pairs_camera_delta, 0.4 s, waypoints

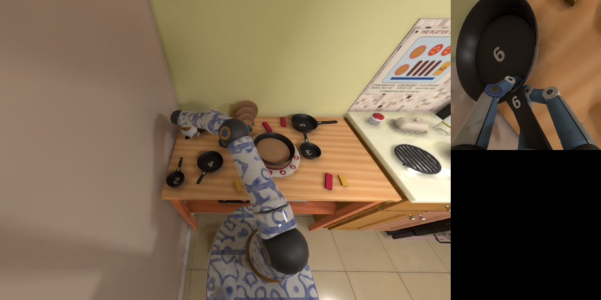R -192 -100 929, 7 17 98, 18 97 -18, 5, tips 0 -16 150, -12 -8 123, 1 0 136. Base. Head 0 52. Camera 707, 0 -62 -78

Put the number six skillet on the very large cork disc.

position x=-1 y=-15 z=-14 rotation rx=+8.2 ry=-0.3 rz=-9.0 grip=+9 thumb thumb_x=+0 thumb_y=+7 thumb_z=-3 index index_x=-5 index_y=-3 index_z=-7 middle middle_x=+11 middle_y=-9 middle_z=-12 | base forward=+0 left=+0 turn_left=+0.0
